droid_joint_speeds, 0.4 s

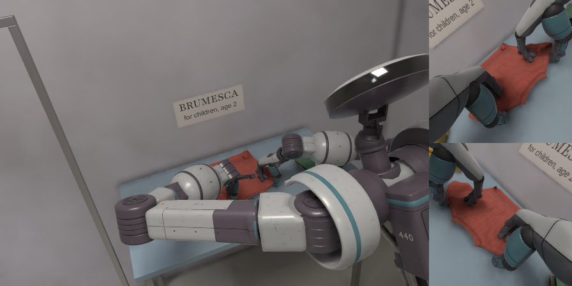R joints 77 36 -63 115 31 -78 50, 689 -24 24, 1 0 -100, 95 30 1, 46, tips 21 25 153, 30 91 155, 6 91 154. L joints 113 55 -106 118 42 -51 63, 688 164 23, 1 0 -100, -95 33 -1, 47, tips 21 -24 153, 30 -92 154, 6 -91 155. Torso joints 421. Base. Camera -385 609 1030, 80 -30 -53, -42 -90 -13

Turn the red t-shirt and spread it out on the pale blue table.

[0.00, 0.00, -0.01, -0.01, -0.01, 0.02, 0.00, 0.61, 0.000, 0.000, 0.000, 0.000, 0.000, 0.000, 0.000, 0.000, 0.000, -0.01, 0.00, 0.00, -0.01, -0.01, 0.01, 0.00, 0.61, 0.000, 0.000, 0.000, 0.000, 0.000, 0.000, 0.000, 0.000, 0.000, 0.000, 0.000, 0.000, 0.000]
